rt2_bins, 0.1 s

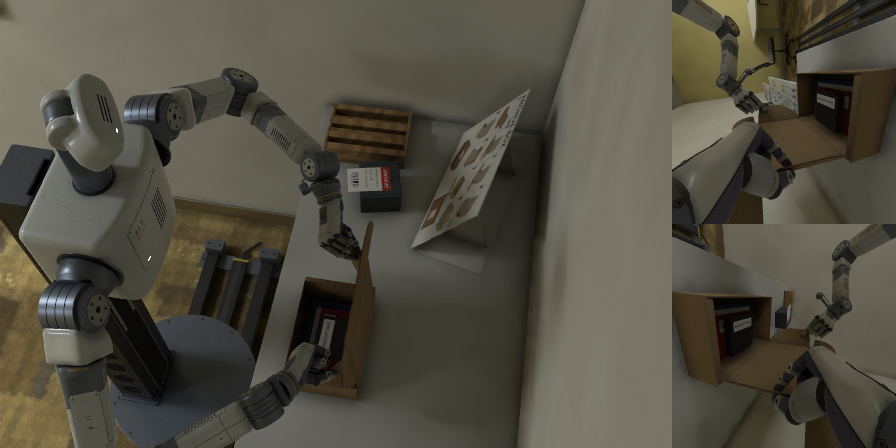R 517 -130 216, 77 27 -58, -34 94 0, 0, tips 17 35 123, 21 48 123, 6 45 63, -10 42 56, -22 42 51. L 514 152 216, 77 -26 -58, 32 95 0, 0, tips 16 -37 123, 17 -51 124, 6 -45 63, -10 -43 56, -22 -42 51. Camera 686 -720 1793, -13 51 -85, 98 20 -3

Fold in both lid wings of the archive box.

0 125 132 127 128 128 117 255 128 128 128 128 128 128 128 128 128 128 128 128 128 128 128 125 124 127 129 127 139 255 128 127 128 129 129 127 128 128 128 128 128 128 128 128 128
